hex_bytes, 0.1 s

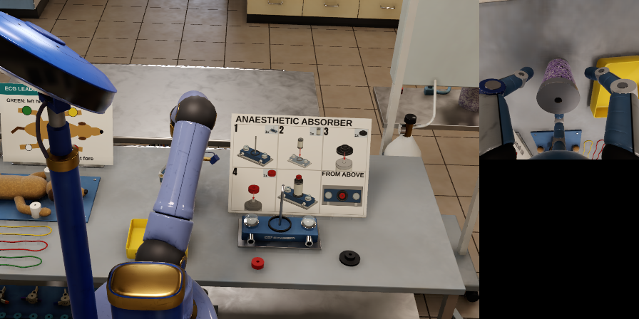R -121 1306 1638, 0 100 0, -57 0 -82, 90, tips 0 -53 147, 46 27 147, -46 27 147. Base. Camera 1391, 2 59 81, 100 -3 0

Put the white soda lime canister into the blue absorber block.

7FF7FF7738008008005CF800800800800800800800800800800800800
